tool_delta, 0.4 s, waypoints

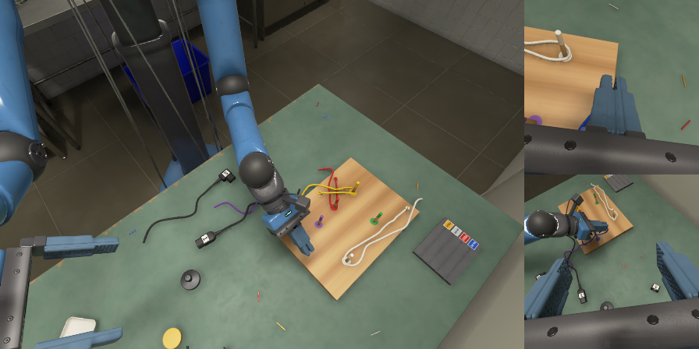R -193 346 50, 78 58 23, 29 0 -96, 94. L 84 656 182, 50 64 -58, -76 0 -65, 3. Base. Camera 762, -2 86 50, 100 3 0

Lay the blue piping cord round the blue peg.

R500500500 L455490453500499499498 B500500500
